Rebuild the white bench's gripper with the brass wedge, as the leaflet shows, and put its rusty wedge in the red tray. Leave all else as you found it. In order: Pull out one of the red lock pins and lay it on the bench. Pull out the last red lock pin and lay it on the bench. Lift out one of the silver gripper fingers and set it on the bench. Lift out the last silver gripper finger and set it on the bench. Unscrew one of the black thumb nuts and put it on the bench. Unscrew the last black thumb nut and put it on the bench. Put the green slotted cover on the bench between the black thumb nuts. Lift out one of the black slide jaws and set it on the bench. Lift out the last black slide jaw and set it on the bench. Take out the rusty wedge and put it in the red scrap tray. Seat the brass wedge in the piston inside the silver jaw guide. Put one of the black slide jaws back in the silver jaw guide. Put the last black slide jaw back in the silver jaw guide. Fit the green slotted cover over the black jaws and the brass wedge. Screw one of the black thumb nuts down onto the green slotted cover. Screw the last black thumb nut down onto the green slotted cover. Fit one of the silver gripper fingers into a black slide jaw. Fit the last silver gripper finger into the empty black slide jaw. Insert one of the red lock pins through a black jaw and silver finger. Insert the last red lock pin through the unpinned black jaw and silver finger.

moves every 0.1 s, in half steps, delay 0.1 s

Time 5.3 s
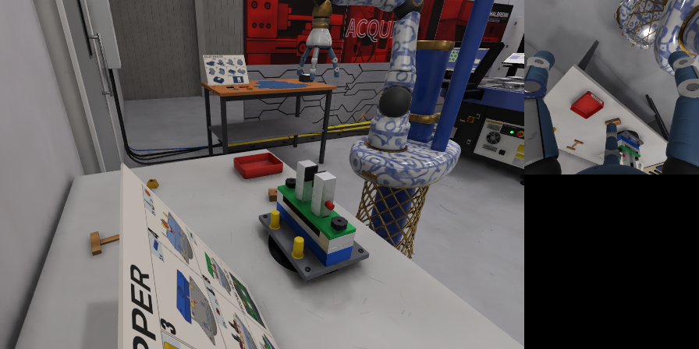C526 R549526518500600500566500425142t500418647i571541647m429541647e628469534

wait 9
R500500500500502500500
R500500500500514500500t500506500i495497500m505497500
R500500500500524500500t500512500i490494500m510494500
R500500500500518500500t500511500i490494500m510494500
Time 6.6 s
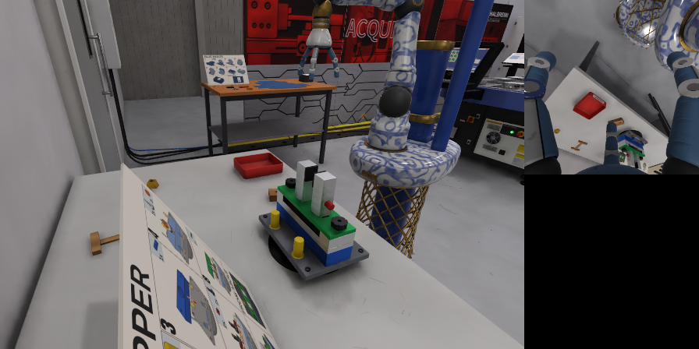C526 R549526518500600500561500421140t500422647i567539647m433539647e628469534

Rt500509499i491495499m509495499
Rt500506500i491495500m509495500
Rt500505500i490495500m510495500
Rt500506500i490494500m510494500
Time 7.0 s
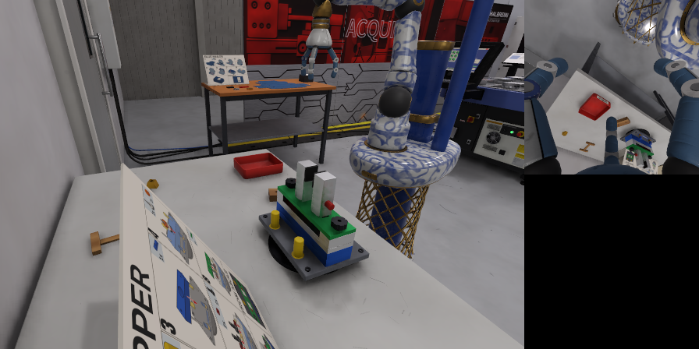C526 R549526518500600500557500418112t500434647i555532647m445532647e629469533

Rt500507500i490494500m510494500
Rt500508500i490494500m510494500
Rt500508500i490494498m510494498
Rt500508500i490494494m510494494 B501500500
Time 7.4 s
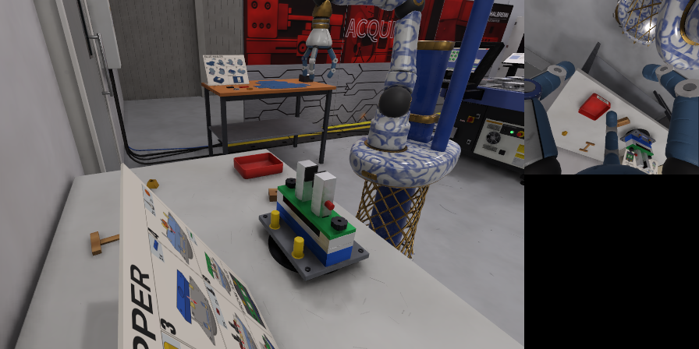C526 R549526518500600500557500418084t500444647i541524646m459524646e629469533

Rt500508500i490494490m510494490 B506501500
Rt500508500i489494488m511494488 B515503500
R498500497t500511495i490494491m510494491 B524505500
Rt500512491i490494496m510494496 B532506500
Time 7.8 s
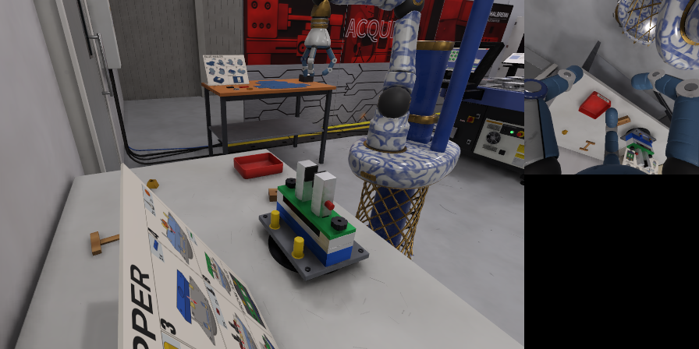C526 R546526514500600500557500418059t500453647i529516635m471516635e627469531

Rt500511489i492495499m508495499 B538507500
Rt500512491i495497500m505497500 B544508500
Rt500510495 B547509500
Rt500508498 B549510500
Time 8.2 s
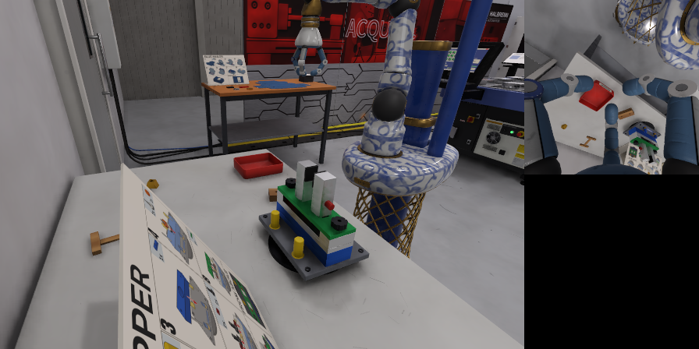C526 R534526499500600500557500418034t500471634i520511633m480511633e614469514

Rt500505499i499500500m501500500 B549509500
Rt500504499 B548509500
Rt500503500 B543508500
Rt500502500 B538507500
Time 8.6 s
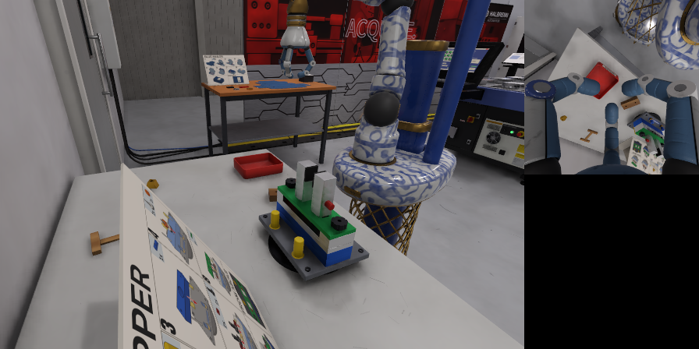C526 R523526485500600500557500418029t500476633i519511633m481511633e604469502

B532506500
B524505500
B515503500
hold
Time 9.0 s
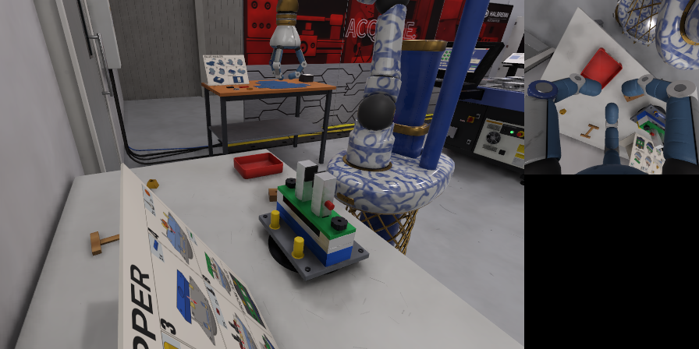C526 R515526474500600500557500418028t500478633i519511633m481511633e595469490

hold
hold
hold
hold
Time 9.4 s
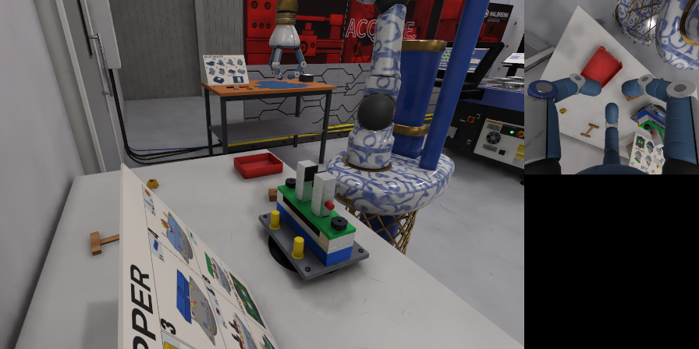C526 R515526474500600500557500418028t500478633i519511633m481511633e595469490

hold
R503500477500506500500
R505500453500512500500
R510500425500520500500
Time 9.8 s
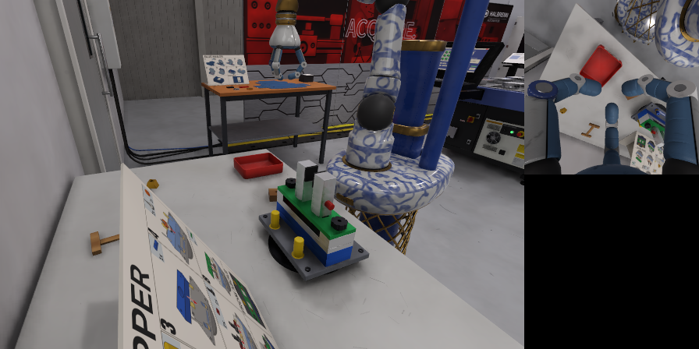C526 R515526471500600500555500416028t500478633i519511633m481511633e595469489

R513500407500526500500
R514500397500528500500
R516500392497528499500
R515500390497530499500
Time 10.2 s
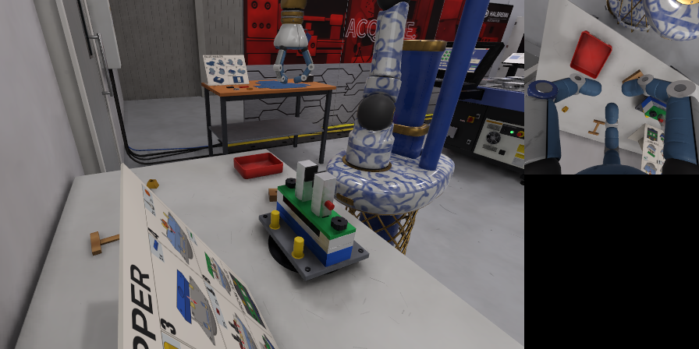C526 R518526452500600501538501408028t500478633i519511633m481511633e593467484

R515500390497530499500
R515500390498530501500
R514500393498528501500
R514500393497528499500
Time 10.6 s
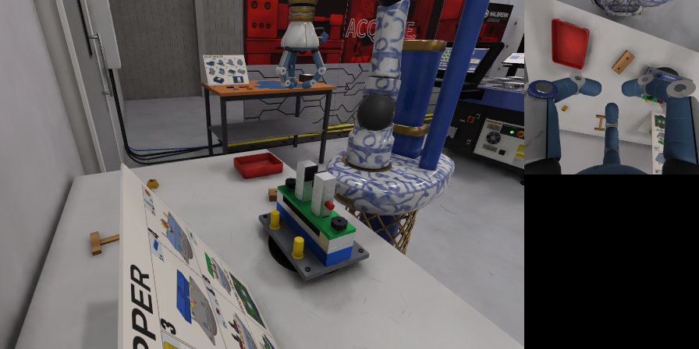C526 R521526429499600501518501402028t500478633i519511633m481511633e590465475

R515500390497530499500
R515500390497530499500
R515500390497530499500
R515500390498530501500
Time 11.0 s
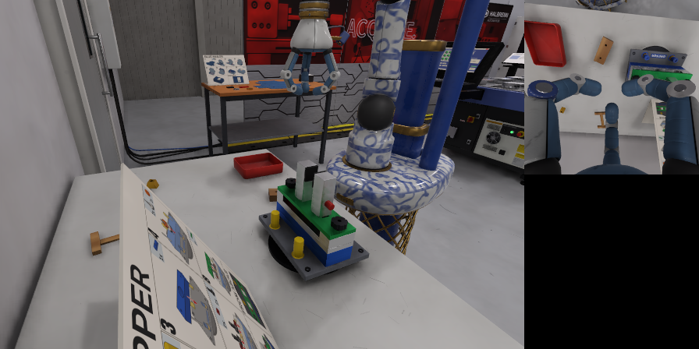C526 R525526406500600501496501400028t500478633i519511633m481511633e584464463

R515500390498530501500
R516506392498528501500
R514512393497528499500
R512524394497528499500
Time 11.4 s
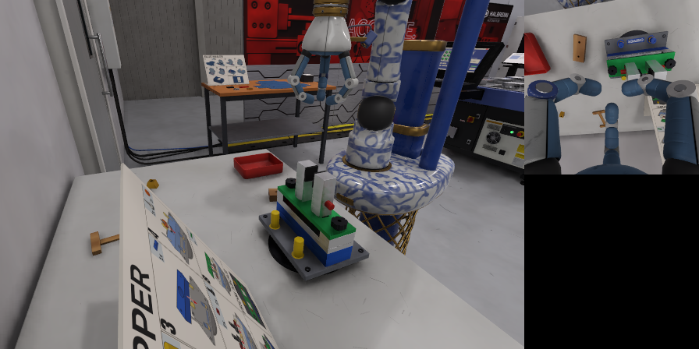C526 R528527383500600501475501403028t500478633i519511633m481511633e579466449

R513536398498528501500
R514550404498526501500
R513560410498524501500
R511570415498522501500
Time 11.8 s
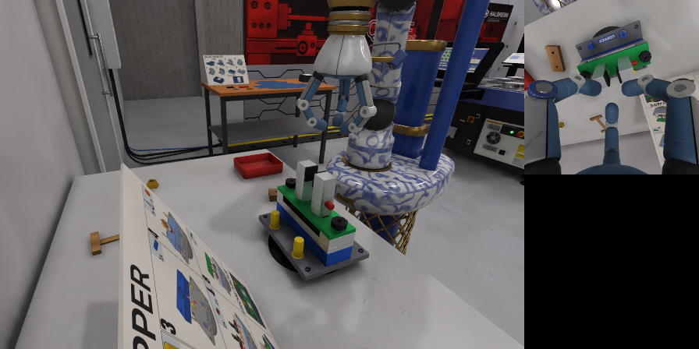C526 R531535363500600501457501410028t500478633i519511633m481511633e575471433

R509576423497520502500e497534435
R505580437497518502500
R503580452498516501500
R498568480
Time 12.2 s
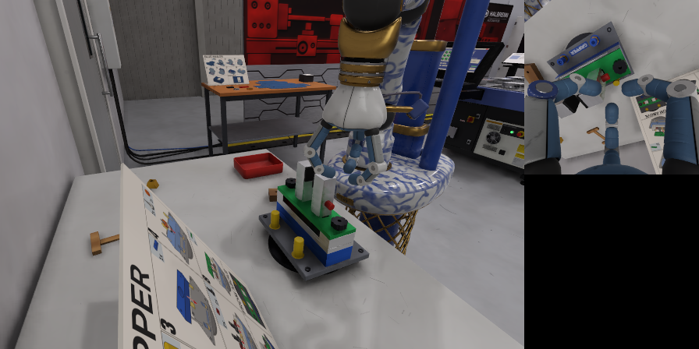C526 R533551348500600501444501417028t500478633i519511633m481511633e573478419

R495548503
R494524510
hold
hold
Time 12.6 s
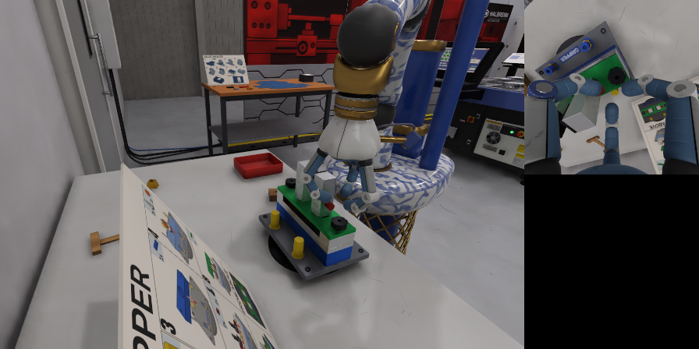C526 R532560347500600501442501418028t500478633i519511633m481511633e572481415

hold
R499502503
R498508504
R495516507
R494524510
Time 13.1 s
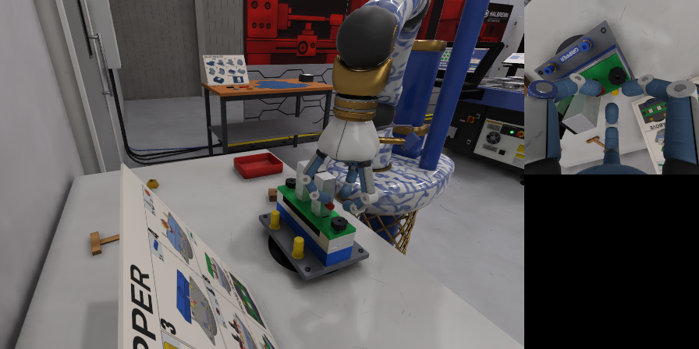C526 R532561348500600501442500418028t500478633i519511633m481511633e572481416

R495524512
R496520509
R497512506
hold
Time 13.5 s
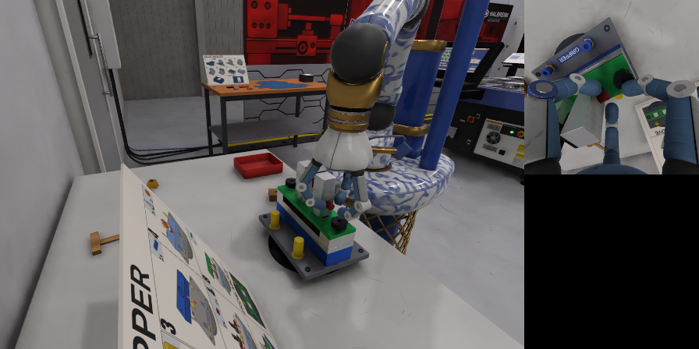C526 R531566350500600501442500418028t500478633i519511633m481511633e572480416

hold
Rt500503500i498498500m502498500
Rt500505500i496497500m504497500
Ri496497500m504497500
Rt500504500i495497500m505497500
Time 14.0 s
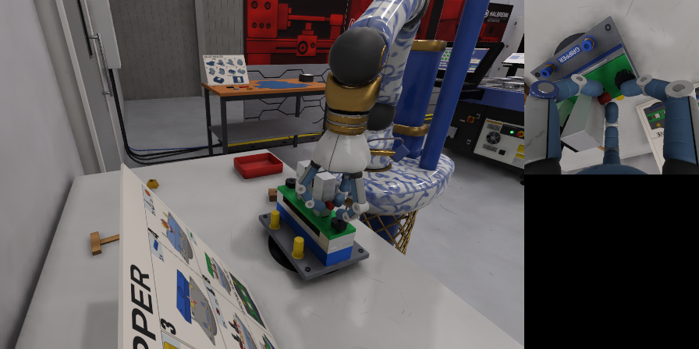C526 R531566350500600501442500418022t500481633i517509633m483509633e571480416

Rt500504500i495498500m505497500
Rt500504500i495498500m505497500
Rt500502500i495497500m502499500
Rt500499499i495497499m500500499
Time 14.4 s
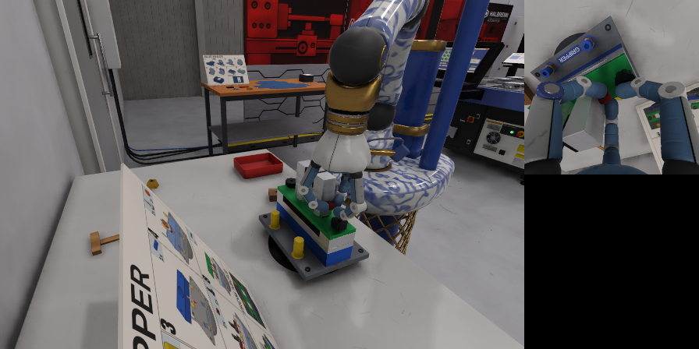C526 R531566350500600501442500418013t500485633i512507633m488507633e571480416

Ri495497500
Ri495497500
Rt500501500i500500499
Rt500503499i498499498m504497498
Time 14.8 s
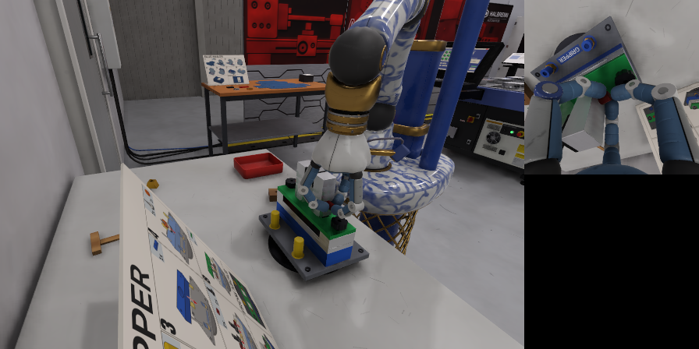C526 R531566350500600501442500418009t500484632i506504633m487507633e572480416

Ri499499497m504497497
Rt500503498i498499498m505497497
Rm504498498
hold
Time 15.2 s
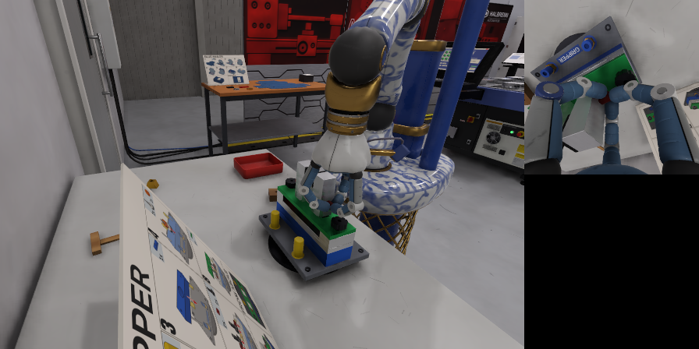C526 R531566350500600501442500418007t500485632i505503631m489507632e571480416

Rt500502499i499500500m502498499
hold
R502498499
R505500488i500499500
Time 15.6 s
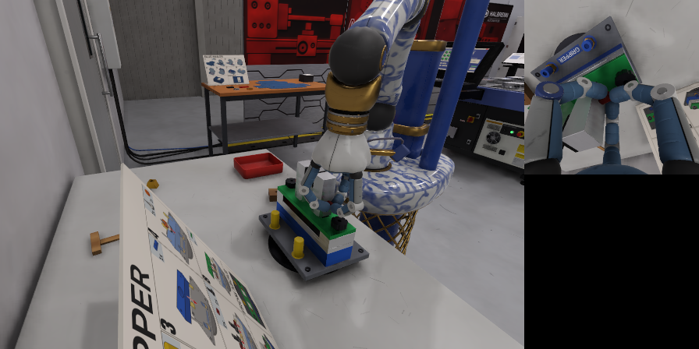C526 R531566350500600501442500418006t500485632i505503631m489507632e572480416

R509500476
R513500470
R517498469
R527488471
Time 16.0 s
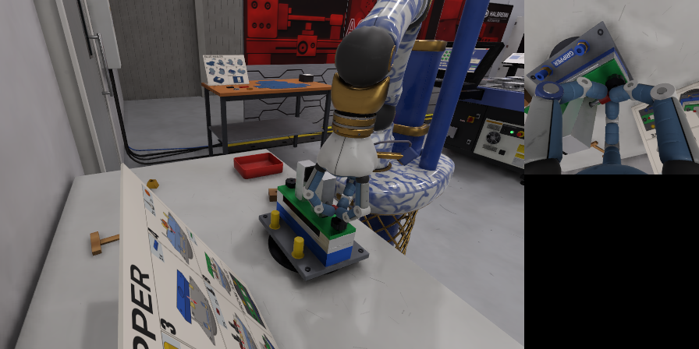C526 R533566346500600501442500418006t500485632i505503631m489507632e572482413

R538480469
R554494462
R565520456
R558554460
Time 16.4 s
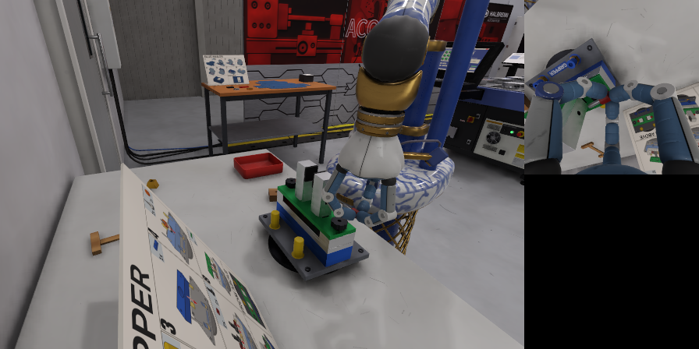C526 R541564339500600501442500418006t500485632i505503631m489507632e574484410

R545580470497500499500
R533592477
R528592481i498500499m502496498
R521580488t500503499
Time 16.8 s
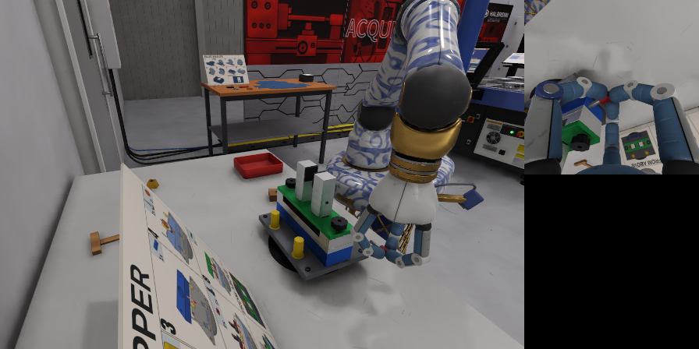C526 R552581331500600500442500419006t500485632i505503631m489507632e577491402

R512566493
R505546497
R502532499i499499499
R501522502
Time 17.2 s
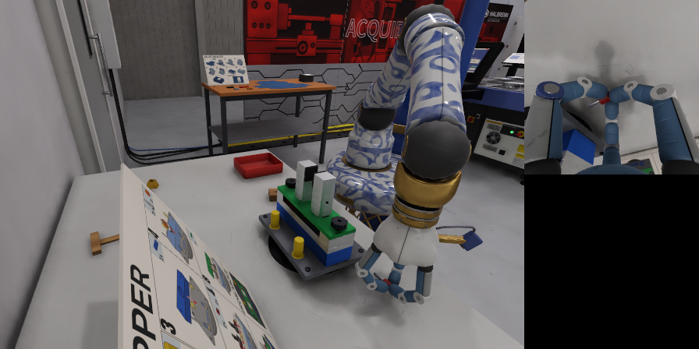C526 R554593330500600500442500419006t500485632i504503631m489507632e577495399

R500516500e508506493
hold
R500502500
hold
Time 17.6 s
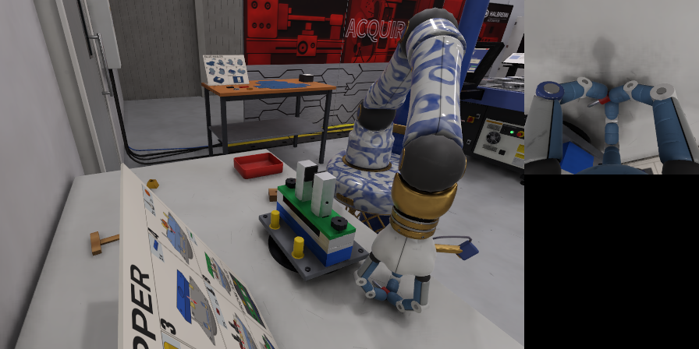C526 R554597330500600500442500418006t500485632i505503631m489507632e578496397

hold
Rm502497498
Rt500501500i499500500m501499500
Rt500499500i501500500m499500500
Rt500498500i501501500m499501500
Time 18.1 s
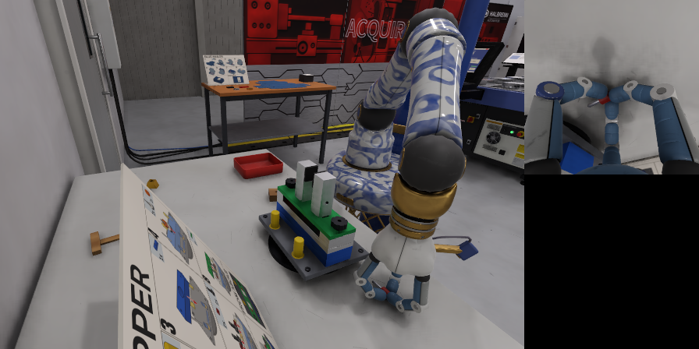C526 R554597330500600500442500418006t500485633i505503631m489507633e578496397

Ri502501500m498501500
Rt500498500i503502500m498501500
Rt500495500i507504501m495503500
Rt500494500i512507501m494503500
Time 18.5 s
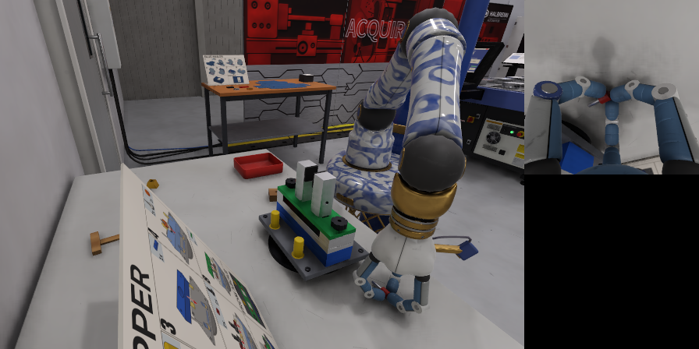C526 R554597330500600500442500419011t500483633i506504631m487508633e578496397

Rt500496500
hold
hold
hold
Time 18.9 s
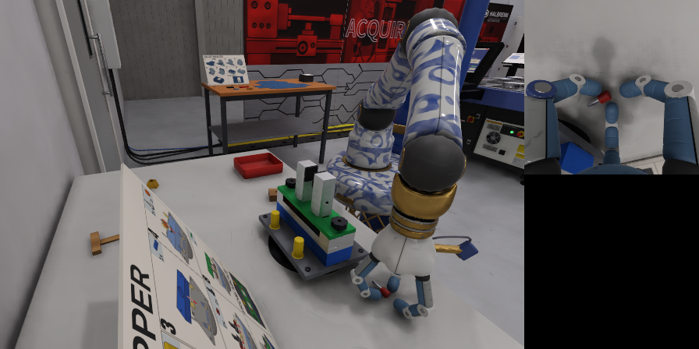C526 R554597330500600500442500419027t500478633i517510632m481511633e578496397

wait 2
R500496500
R500490500
R500484500
R500476500
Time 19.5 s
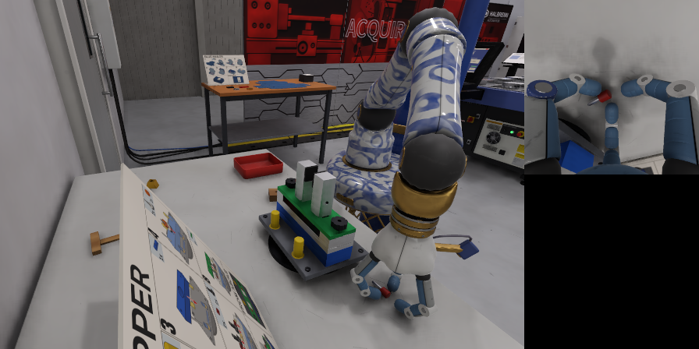C526 R554596330500600500442500419028t500478633i518511632m481511633e578496398

R499466503
R493452508500496500500
R488438516500490500500
R481422527500484500500
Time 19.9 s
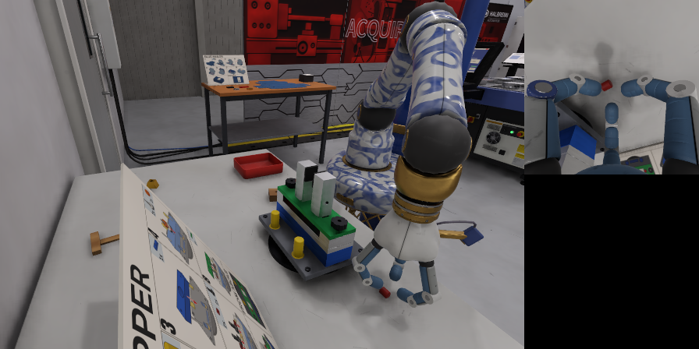C526 R554589330500600500443500418028t500478633i518511632m481511633e578493400

R474412538502480499500
R471406542502478499500
R471406542503476501500
R471408542503476501500
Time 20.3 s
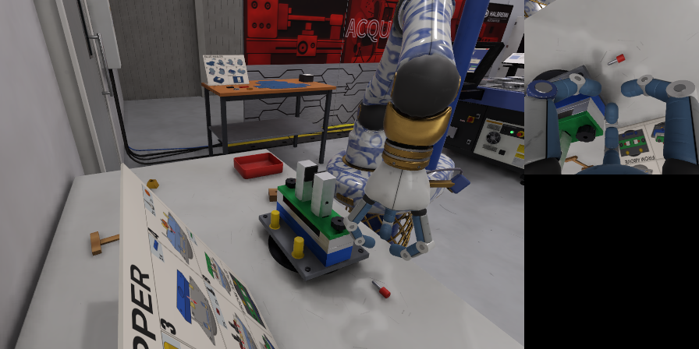C526 R548572337500600499455499411028t500478633i518511632m481511633e577484410

R469410543502476499500
R465412548502472499500
R462418554500470500500
R458434559501466502500
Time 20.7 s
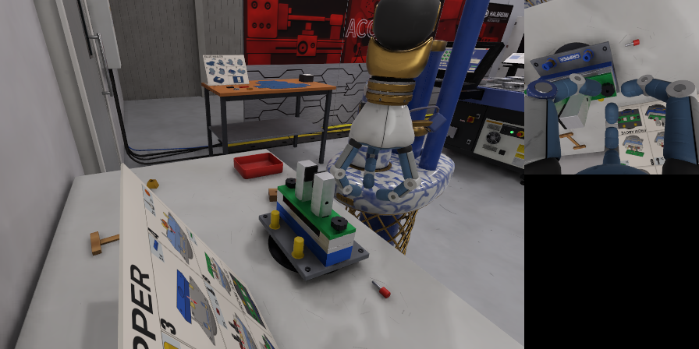C526 R542552347500600499472500404028t500478633i518511632m481511633e575477420

R455450563503464501500
R455470565502464499500
R455488565502464499500
R455502565503464501500
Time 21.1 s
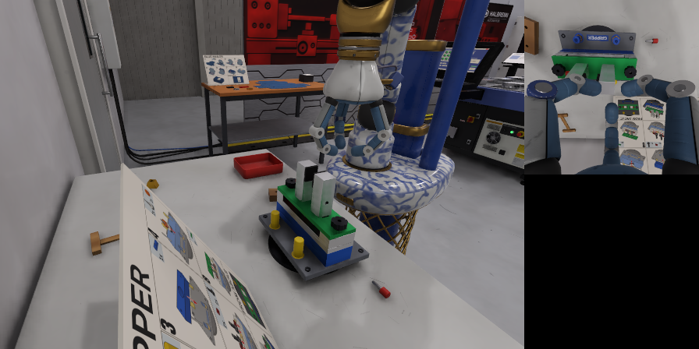C526 R533542360500600499497499400028t500478633i518511632m481511633e573472430

R455512565503464501500
R455528565502464499500
R455540563500464500500
R461558552500468500500
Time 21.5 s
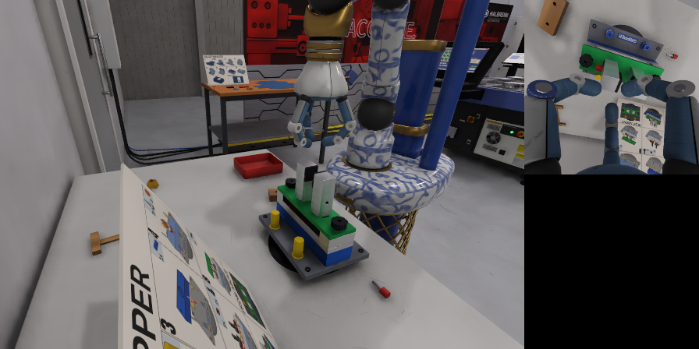C526 R522545375500600500527500404028t500478633i518511632m481511633e571469438

R472568539501474502500
R487562514501484502500
R501544495
R504524491
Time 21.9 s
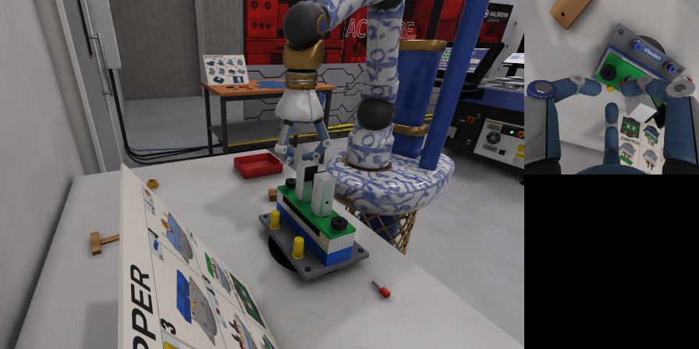C526 R517557381500600500542500409028t500478633i518511632m481511633e569470438

hold
hold
hold
hold
R499504498
